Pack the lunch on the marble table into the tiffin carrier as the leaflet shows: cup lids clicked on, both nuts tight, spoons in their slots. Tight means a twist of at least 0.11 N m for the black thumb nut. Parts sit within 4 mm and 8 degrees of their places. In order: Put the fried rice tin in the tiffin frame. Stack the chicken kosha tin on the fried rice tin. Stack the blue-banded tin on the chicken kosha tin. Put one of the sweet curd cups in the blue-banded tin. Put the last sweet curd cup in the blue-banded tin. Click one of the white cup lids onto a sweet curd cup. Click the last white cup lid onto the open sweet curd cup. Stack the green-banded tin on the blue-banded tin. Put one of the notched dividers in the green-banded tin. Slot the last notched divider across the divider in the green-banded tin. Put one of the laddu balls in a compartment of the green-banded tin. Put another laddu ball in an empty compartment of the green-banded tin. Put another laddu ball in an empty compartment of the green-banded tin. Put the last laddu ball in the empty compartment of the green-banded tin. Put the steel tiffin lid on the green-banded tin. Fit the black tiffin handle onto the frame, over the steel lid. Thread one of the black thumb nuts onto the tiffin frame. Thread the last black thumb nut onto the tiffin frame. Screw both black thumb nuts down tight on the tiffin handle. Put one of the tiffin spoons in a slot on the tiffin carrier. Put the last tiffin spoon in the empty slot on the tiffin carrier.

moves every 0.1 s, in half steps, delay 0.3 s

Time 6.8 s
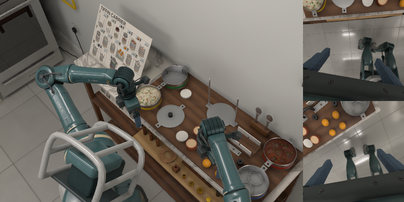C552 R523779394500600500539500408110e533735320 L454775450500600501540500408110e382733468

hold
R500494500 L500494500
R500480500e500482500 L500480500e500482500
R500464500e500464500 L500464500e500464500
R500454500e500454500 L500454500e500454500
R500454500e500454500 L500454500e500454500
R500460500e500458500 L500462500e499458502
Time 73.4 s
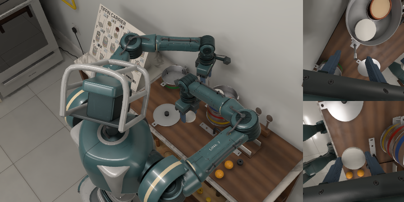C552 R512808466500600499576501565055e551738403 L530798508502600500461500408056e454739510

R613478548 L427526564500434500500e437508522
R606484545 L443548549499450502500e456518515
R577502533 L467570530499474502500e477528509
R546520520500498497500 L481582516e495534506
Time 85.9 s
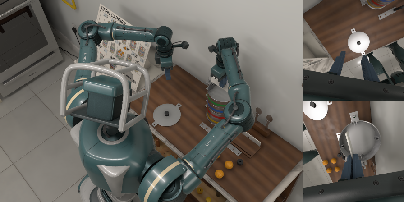C552 R547784485500600499575501567002e545731408 L488781506503600499510499401039e416729520

hold
hold
hold
R500504500
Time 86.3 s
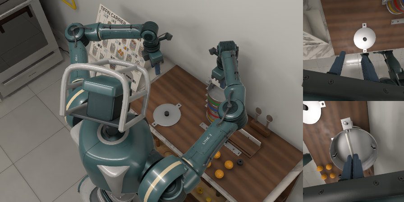C552 R548792489500600500574500567002e542737414 L478779511503600499536498407039e402731520

R500506500500502500500
R500506500
hold
hold
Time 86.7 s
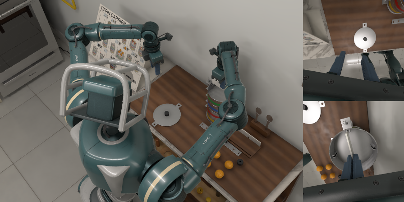C552 R548793489500600500574500567002e542737414 L478779511502600499536499407039e402731520

hold
R500502500
R500506503
R500510503
R499512502
R500510500
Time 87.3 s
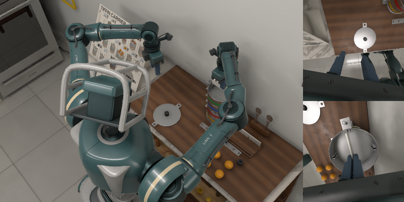C552 R548793489500600500575500566002e542737414 L478779511502600499536499407039e402731520

R500510500
R500510500
R500512500
R500512500
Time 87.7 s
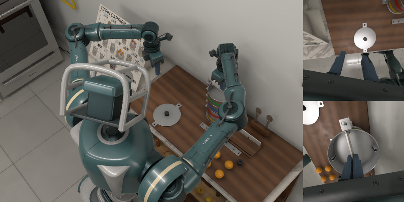C552 R548795489500600500575500566002e542739414 L478779511502600499536499407039e402731520

R500512500
R500512500
R500510500
R500510500
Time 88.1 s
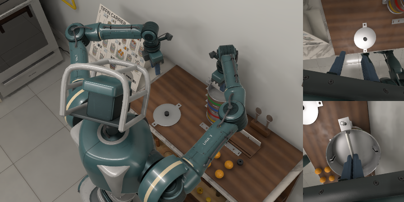C552 R548798489500600500575500566002e542740414 L478779511502600499536499407039e402731520

R500510500
R500512500
R501512498
R501512498
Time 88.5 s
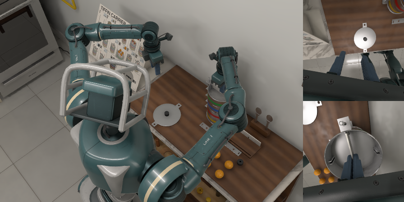C552 R548800489500600500575500566002e543741414 L478779511502600499536499407039e402731520

R500510500
R499508502
R500500500
hold
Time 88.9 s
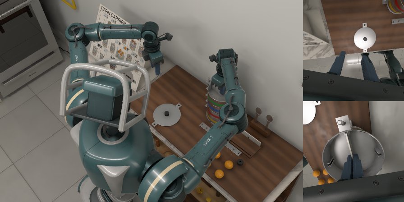C552 R549803489501600500575500566002e543742414 L478779511502600499536499407039e402731520

hold
hold
hold
hold
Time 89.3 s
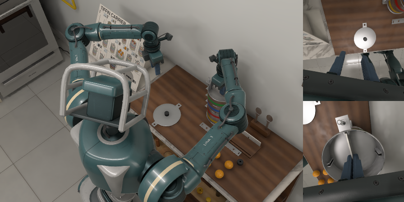C552 R549803489500600500575500566002e543742414 L478779511502600499536499407039e402731520

R499500502500500500512
hold
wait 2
R501490498
R501466498
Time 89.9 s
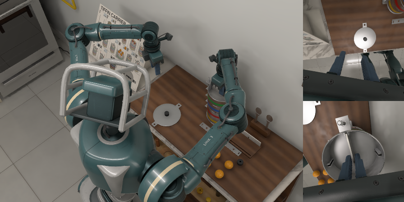C552 R548803489500600500575500566014e543743414 L478779511502600499536499407039e402731520

R510442488
R528428464
R550434435
R568460413e557470417
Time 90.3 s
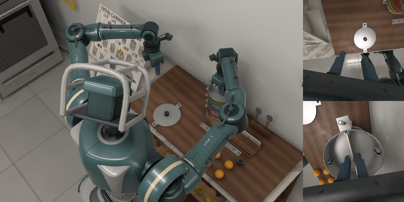C552 R549800489500600500575500566014e543741414 L478779511502600499536499407039e402731520

R577488403499502502508e557484407
R581500398e551494405
R577508403
R569524412
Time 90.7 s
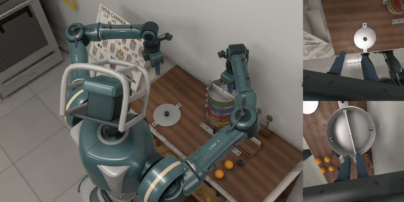C552 R558787477501600500575499566014e551734402 L478779511502600499536498407039e402731520

R555546429
R535570456
R515586482e509532486
R505592497
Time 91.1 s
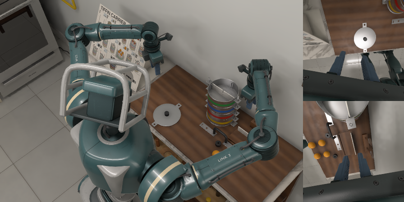C552 R573789456500600500576500566022e560735382 L478779511502600499536498407039e402731520

R500590500
R500592500
R500586500
R500574500
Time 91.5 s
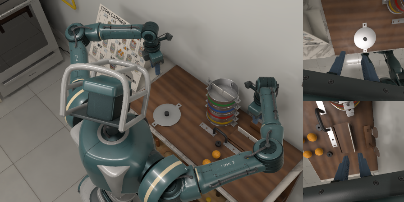C552 R578806450500600499575501566022e563742378 L478779511502600499536498407039e402731520

R502554501501502498500e499518510
R499528502e499504507
R499506502e499500502
hold
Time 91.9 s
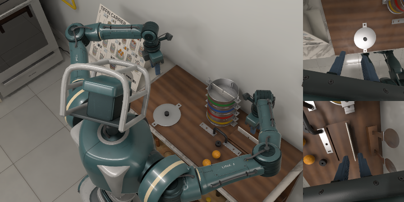C552 R578824450500600499575501566022e563751379 L478779511502600499536499407039e402731520

hold
R498518499
R497536497
R497542497
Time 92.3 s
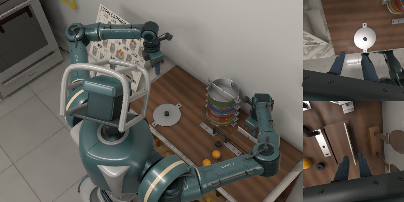C552 R578827450500600500576500565022e563752380 L478779511502600499536499407039e403731520

R498536499
R497532500
R500528500498500499478
R500516500
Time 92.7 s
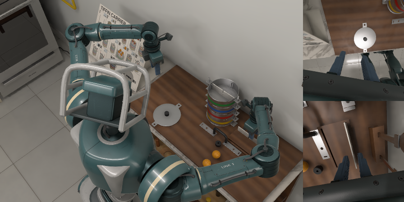C552 R577833450500600500576500565022e563755380 L478779511502600499536499407039e402731520

R500506500
hold
hold
hold
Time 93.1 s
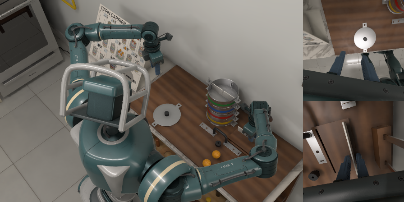C552 R577839450501600499576500565011e562758381 L478779511502600499536499407039e402731520

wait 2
R500476500
R500450500
R500418500e506456487
R500398497e505446488
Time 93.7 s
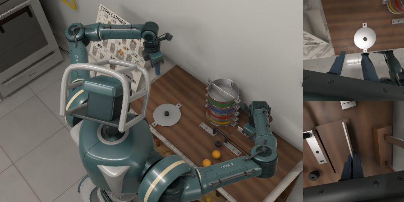C552 R577839450501600499576500565002e562758381 L478779511502600499536499407039e402731520

R498382499e502440486
R498380499e499444489
R500380500e496448492
R499380502e494450498
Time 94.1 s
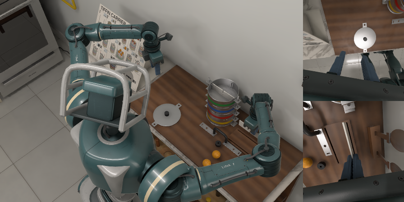C552 R577823450501600499576500565002e563750379 L478779511502600499536498407039e402731520

R492384509e489450507
R483394517499506502500e485452518
R473426529499532502500e481460529
R464458540500560500500
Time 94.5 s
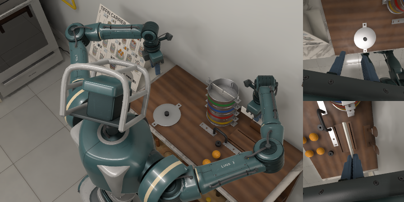C552 R577798450501600499576500565002e563738377 L478779511502600499536499407039e403731520

R456484549500574500500
R449494554502576501500
R445500559502576501500
R444500560500576500500e469490558
